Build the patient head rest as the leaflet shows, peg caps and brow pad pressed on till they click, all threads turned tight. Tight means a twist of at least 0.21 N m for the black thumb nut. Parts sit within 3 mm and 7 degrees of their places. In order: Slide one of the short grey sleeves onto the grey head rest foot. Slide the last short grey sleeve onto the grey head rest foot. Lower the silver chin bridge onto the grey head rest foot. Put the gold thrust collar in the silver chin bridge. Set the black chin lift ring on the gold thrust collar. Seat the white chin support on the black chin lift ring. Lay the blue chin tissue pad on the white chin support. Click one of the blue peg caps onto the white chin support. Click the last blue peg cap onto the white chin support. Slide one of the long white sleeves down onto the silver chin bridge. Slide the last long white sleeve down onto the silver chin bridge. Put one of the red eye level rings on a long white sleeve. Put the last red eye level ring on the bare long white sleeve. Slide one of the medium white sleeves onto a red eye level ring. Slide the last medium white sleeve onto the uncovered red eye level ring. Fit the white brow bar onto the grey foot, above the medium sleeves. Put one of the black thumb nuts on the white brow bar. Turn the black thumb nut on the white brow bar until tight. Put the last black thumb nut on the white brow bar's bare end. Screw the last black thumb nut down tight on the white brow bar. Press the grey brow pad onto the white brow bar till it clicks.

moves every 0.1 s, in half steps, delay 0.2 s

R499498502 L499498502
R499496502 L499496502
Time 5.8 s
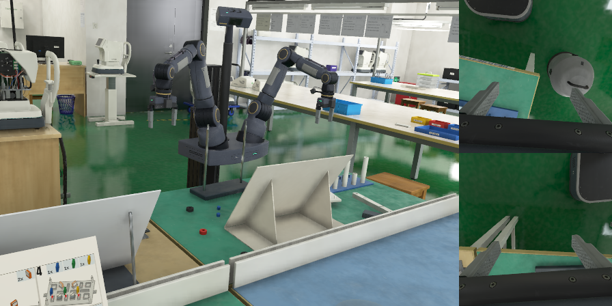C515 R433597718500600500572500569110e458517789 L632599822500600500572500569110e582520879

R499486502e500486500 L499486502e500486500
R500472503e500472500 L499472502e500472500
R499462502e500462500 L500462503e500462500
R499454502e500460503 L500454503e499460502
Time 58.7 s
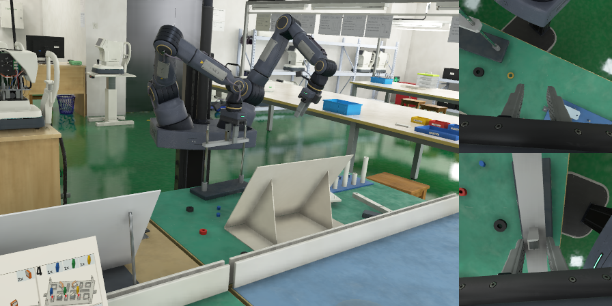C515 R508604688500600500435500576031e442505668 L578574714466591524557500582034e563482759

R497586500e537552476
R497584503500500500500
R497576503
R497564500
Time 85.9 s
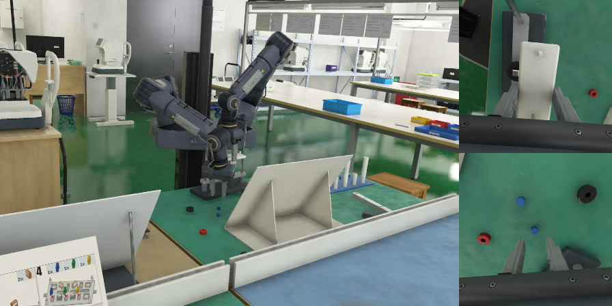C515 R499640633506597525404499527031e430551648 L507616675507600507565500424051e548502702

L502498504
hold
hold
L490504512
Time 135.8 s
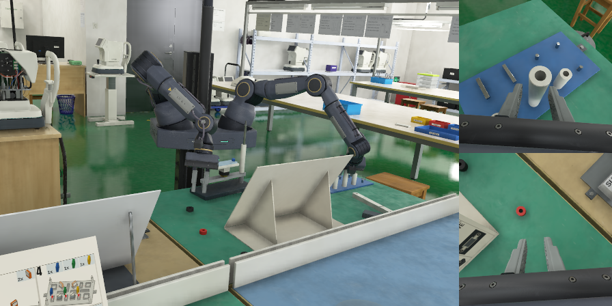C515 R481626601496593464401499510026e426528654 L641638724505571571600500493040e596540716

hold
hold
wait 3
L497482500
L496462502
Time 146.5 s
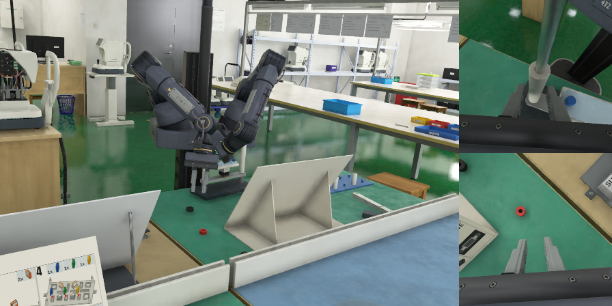C515 R481626601496593464401499510026e426528654 L485622667441571539555500583034e543519688

L562472458500484500500
L565484455500476500500
L571496447498470499500
L570516446500466500500
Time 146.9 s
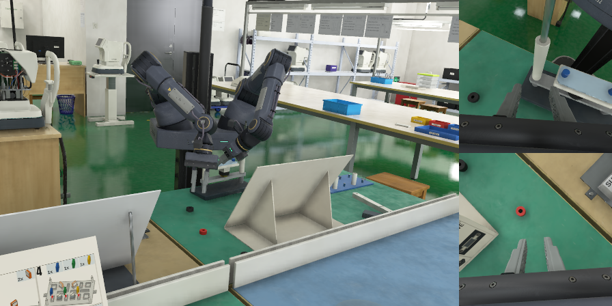C515 R481626601496593464401499510026e426528654 L498616658439570536550500586043e548518690

L567534449500464500500
L562550452500464500500
L559558455497464500500
L556560460497464500500
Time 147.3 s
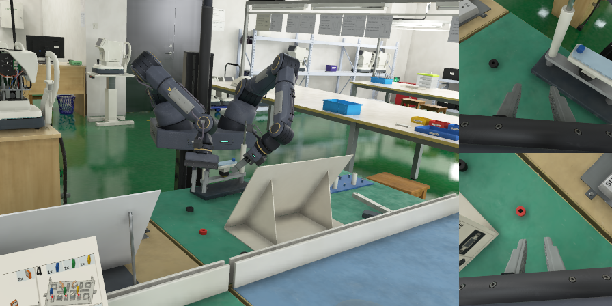C515 R481626601496593464401499510026e426528654 L513619646432571520527499596043e557523691

L555558465500464500500
L548550472500466500500
L543542478498468499500
L534532487498472499500
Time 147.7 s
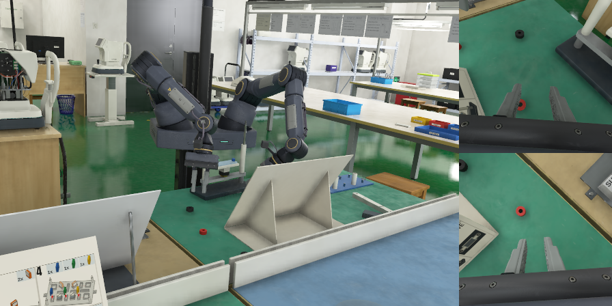C515 R481626601496593464401499510026e426528654 L526632637429570501501500600043e564533690

L528524494500476500500
L517512498500484500500
L508506499498492499500
L503502500498496499500
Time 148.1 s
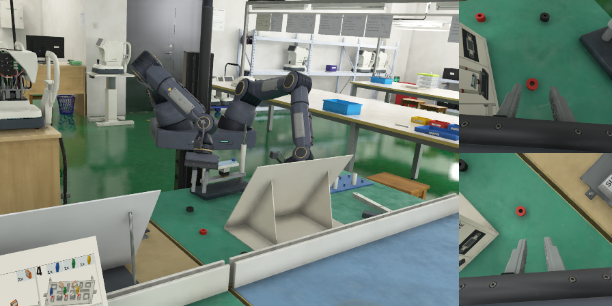C515 R481626601496593464401499510026e426528654 L534640633431570485479500598043e570538692

hold
L500498503
hold
L499500502
L490506500
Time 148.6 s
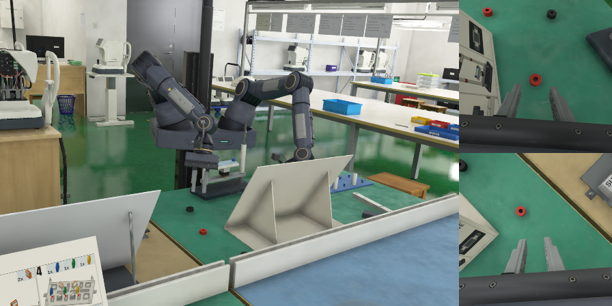C515 R481626601496593464401499510026e426528654 L536641633432571482475500597043e571538692

L481516498
L471528494
L462536493
L464534494
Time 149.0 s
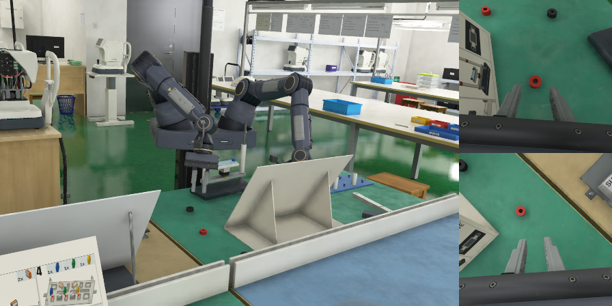C515 R481626601496593464401499510026e426528654 L533644632432571482475500597043e570540691

L471528494
L480518496
L488510498
L494504501
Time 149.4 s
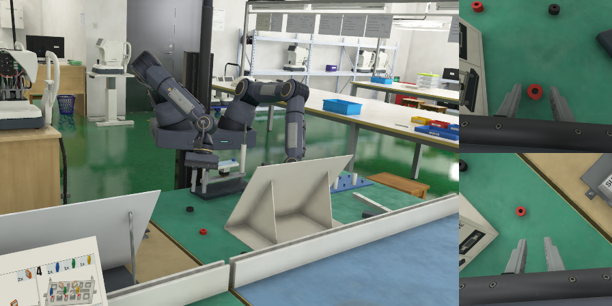C515 R481626601496593464401499510026e426528654 L526651630432571482475500597043e567546688

hold
hold
L499498502500500500460
L499498502500500500460
L500498503500500500460
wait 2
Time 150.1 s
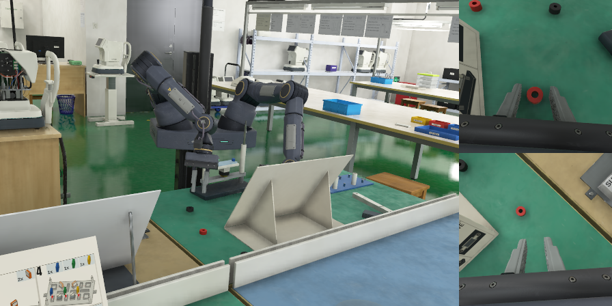C515 R481626601496593464401499510026e426528654 L525652630432571482475500597043e566547687

hold
hold
hold
L500498500500500500463
hold
